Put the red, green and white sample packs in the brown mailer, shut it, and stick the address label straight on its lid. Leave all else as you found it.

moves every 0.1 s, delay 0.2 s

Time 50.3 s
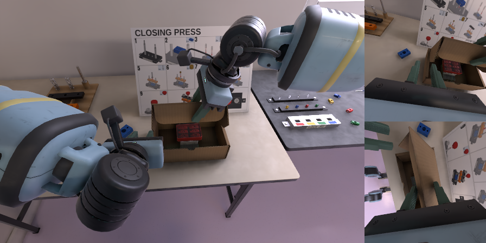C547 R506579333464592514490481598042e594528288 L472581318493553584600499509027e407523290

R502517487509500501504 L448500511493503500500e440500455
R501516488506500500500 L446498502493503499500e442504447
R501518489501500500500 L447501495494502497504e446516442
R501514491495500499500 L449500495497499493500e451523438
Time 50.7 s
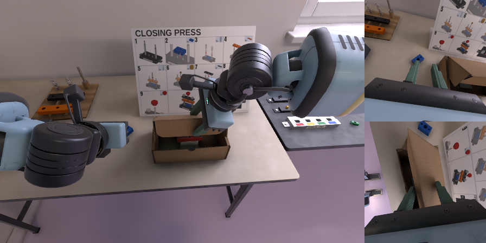C547 R507585327462588529490465593051e600529286 L449581325496563578600500505031e376522268

R501511493491500499506 L452501497499496489500e459527437
R501507495489500499500 L460502500502494486500
R501505496489500499500 L468502502504492484500
R500504497489500499500 L472502503504491483500
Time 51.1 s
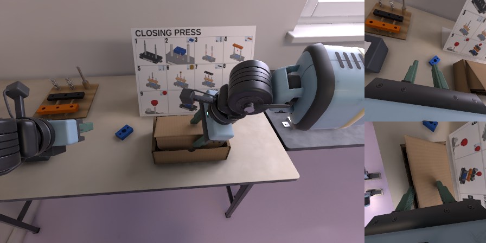C547 R507590323463590524490471595058e600531286 L427581323503566575599488507035e359533242

R500505496489500498506 L473502503504491483500
R500506496489500498500 L474503500504492483500
R500506497489500499503 L475502498504492483500
R500507497489500499500 L476501495504492483500
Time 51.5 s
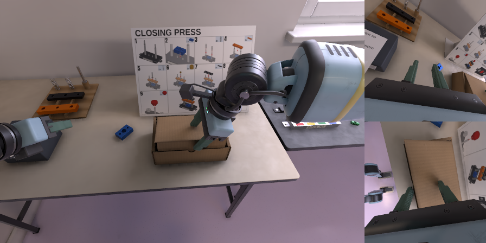C547 R507591321465593510489485598064e598532287 L415582323509559580591463517035e354540225

R500508497489500499503 L478501492504492483503
R500509497490500499500 L479502489504492483500
R500509498491500499500 L481501487504492483500e503516462
R500507498 L482501484504492483500e506519461
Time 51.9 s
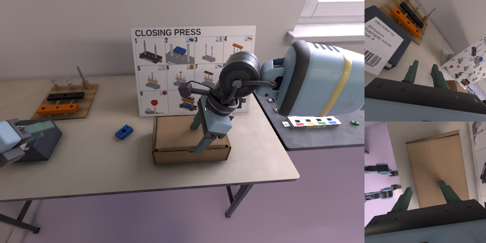C547 R507593320466594496490500599070e595535289 L405583320513550585576440524038e354544209

L483500483505492483500e508517461
L483501481504492483500
L483500482504492483500
L483501481504492483500
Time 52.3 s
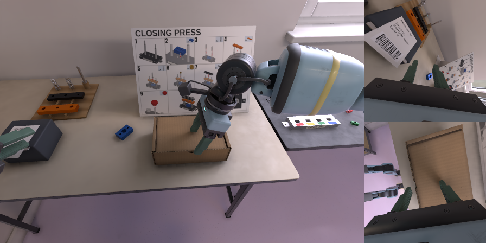C547 R507594320466594492490505599070e594536289 L398583314514542590558423527038e356550196

L482501481504492483500
L482501481504492483500e521521465
L482501482504491483500e521518468
L482500482504492484500e521514471
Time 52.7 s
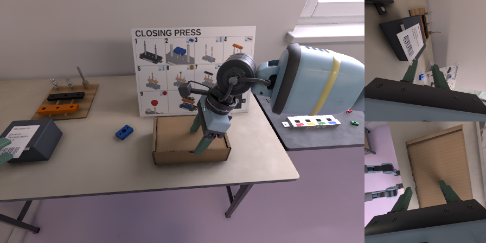C547 R507594320466594493490504599070e594536289 L389584304512531594530409527038e365560177

L483501483504493485500e518507475
L486500486503494487500e514503481
L490500490502495490500e510501486
L495500495
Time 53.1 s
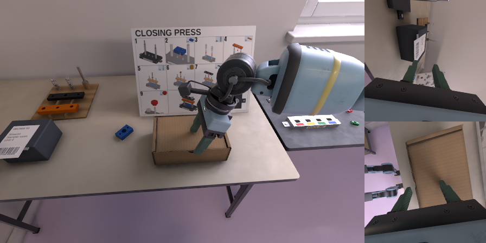C547 R507594320466594493490504599070e594536289 L382584296507523597505403522038e373563166

hold
L500501500500500500500
hold
R501504498 L500501502
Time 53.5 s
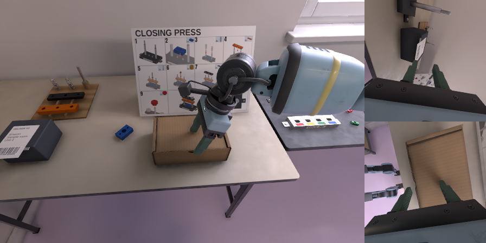C547 R507594320466594493490504599070e594536289 L380584294505521598498402521038e374563164

R502499499 L500508507
R504495499 L500516513500499500496
R503494500498500500500 L499520518
L500519520500499500491
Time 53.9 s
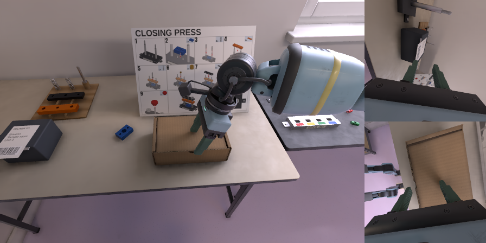C547 R508593320467594491489505599070e595535289 L380587296505521598498402521038e374568167

L500514521
L501508520500500501493
L501504518
L501502515500500500482
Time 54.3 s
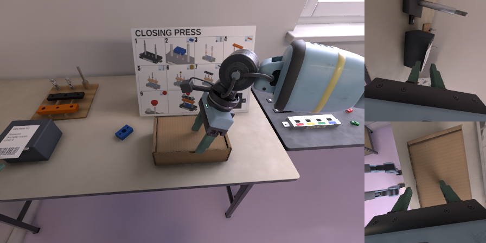C547 R509592320466594490489507599070e595535289 L380594304504521598498402521019e374578175

L500499509
L500497503
hold
hold
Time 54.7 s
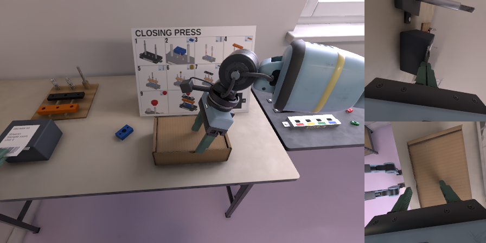C547 R508592320466594490489507599070e595535289 L380593310504520598498402520000e373580179

hold
R508491502500501500500 L500489499
R515483503500503500491 L500476495e493484496
R517483503502506500500 L500466488
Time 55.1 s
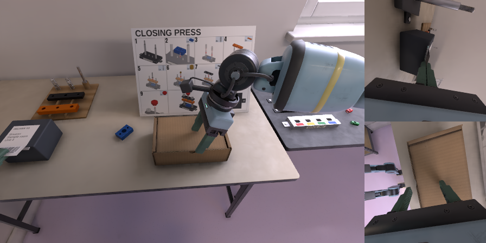C547 R510591320466594490490507599070e596535288 L380592309504521598498402521000e373579179

R514490504503510501481 L502463485500501500500
R511495505504514502500e516493491 L511465490500505500500
R509498506504516502490e513492492 L522471498500509501500
R508500506503517501500 L532478506499514502500
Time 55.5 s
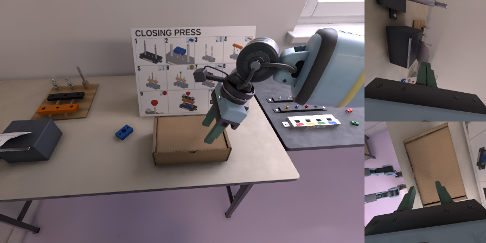C547 R516585322464593499504503600051e603531285 L382577305507521598499402521000e369568175

R507499506503517502489 L540482512499518502500
R506500505503517502500 L546486514499519502500
R505499505503518502490 L549487514500519502500
R504499505502518502500 L551488513500519501500
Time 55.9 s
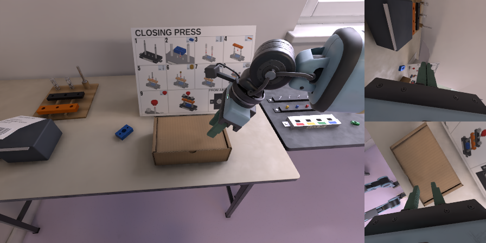C547 R519585324463592513529499596030e607529282 L398568309529523593507403522000e360551185

R504499505502518502490 L553490512499519501500
R504499506501517501500 L554493511499518501500
R504498506501517501490 L556495511499518501500
R504497506501518501500e499492499 L557497510499519501500e499497531
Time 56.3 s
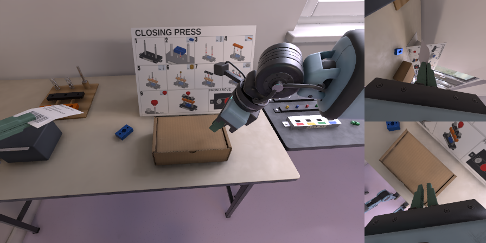C547 R521585327466591525553497584010e609528280 L421564315554524581515403520000e354540204

R505497506500518501500e498491499 L557500509499519500500e503501556
R506496507500518501500 L557502510499519500500e509503558
R508495508499518501500 L558505510499519500500
R509495509499517501500 L555507508498519500500
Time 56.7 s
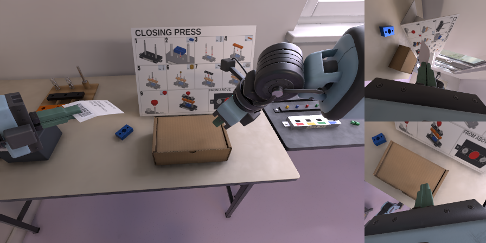C547 R523583330472590534574498567000e608525280 L446563320574526562520403516000e355541229

R509493509499516500500 L553507507499519499500
R508494507499513500500 L550510507499519498500
R506496505499510500500 L547512507500519498500
R504498503 L543512507500518499500
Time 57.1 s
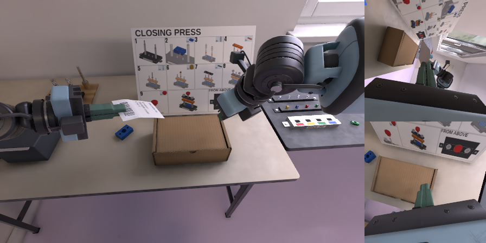C547 R526581333479590538588500548000e607523281 L469567324589525537523403512000e364549252

R501499501 L540513507500518499500
R500500500500500500500 L536513507500518498500
L531513507500518497500
L524511506500514498500
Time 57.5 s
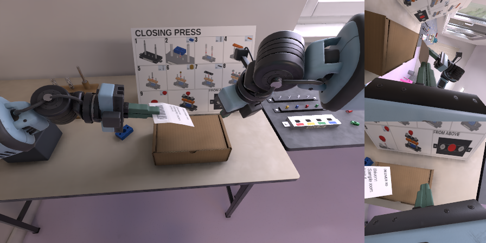C547 R527580334481591538590500544000e607523281 L487572327597523511522403506000e378561268

L517508504500510499500
L509504502500505500500
L502501501500502500500
hold
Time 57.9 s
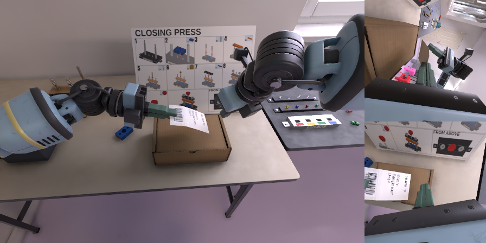C547 R527581334481591538590500544000e607523281 L495576329598521495521402502000e388566276

hold
R490507499 L503512499500500502500
R479514498500501500500 L505524498500500504500
R473519498e477503514 L502529498499500506500
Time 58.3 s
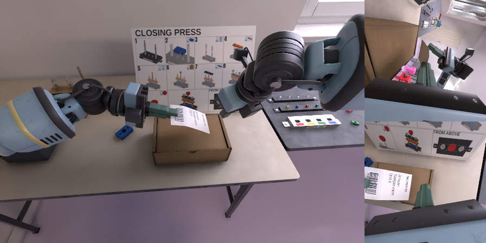C547 R526581334481591538590500544000e606523282 L495577329598522495522402502000e389567276

R473519498500501500500e477503513 L497526499500500507500
R479518498e481508511 L495523499500500507500e499496501
R486519498e487509509 L495520499500500506500
R493516500e494508504 L497511500500500504500
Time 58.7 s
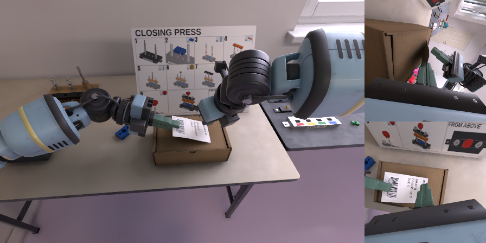C547 R515589333482591538590500543000e597525287 L495589328595531494531405503000e390567276

R497514499
R500508499
R500506499
hold
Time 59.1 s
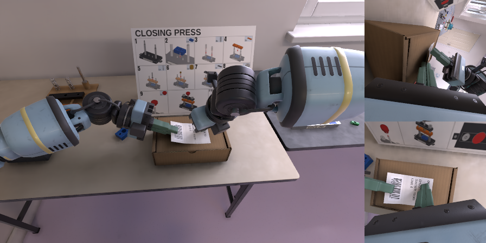C547 R513594333482590539590500543000e595528288 L494592329594534494534406503000e389567277

hold
L500499500500500500513
L500498500
hold
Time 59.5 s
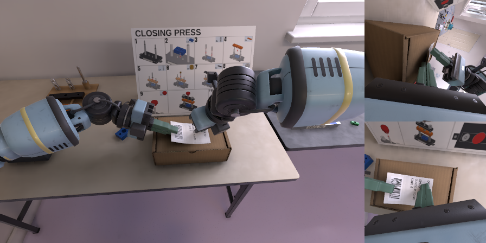C547 R513594333482590539590500543000e595528288 L494592329594534495534406503000e389567277

L497499500
L489496500
R499505499 L480491499499500500509
R493500499 L475483493
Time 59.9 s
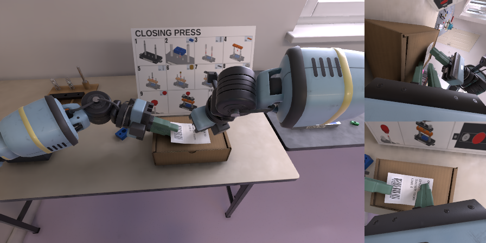C547 R513594333482590539590500543000e595528288 L492591328594534495534406503013e388566276

R485494498 L473476486500500500512
R478493499 L473472481
R477496498 L475471479500500500506
R483505498 L481475482
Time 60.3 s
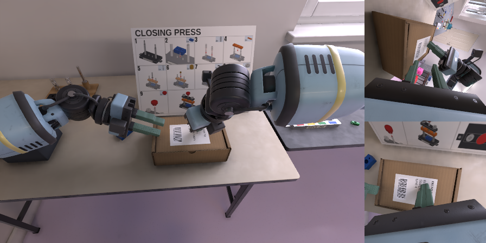C547 R508592332482591538590500543000e590527290 L481581323594534495534406503034e378560269

R491509500 L487482487
R497507500 L493491493
R499503500
hold
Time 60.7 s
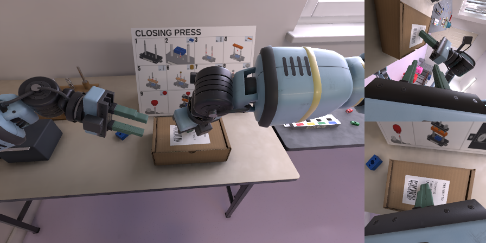C547 R503594332482590538590500543000e586529291 L475573317594534495534406503040e372556263

R498502499
R492498499
R484493498
R480493499
R479498499e481497504
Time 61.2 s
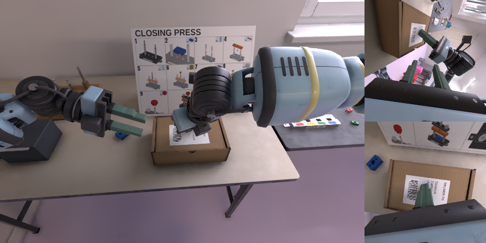C547 R501593331482591538590500543000e583528292 L475573317594534495534406503040e372556263

R485505499e485498503
R492509499e491502502
R497507499e497504501
hold
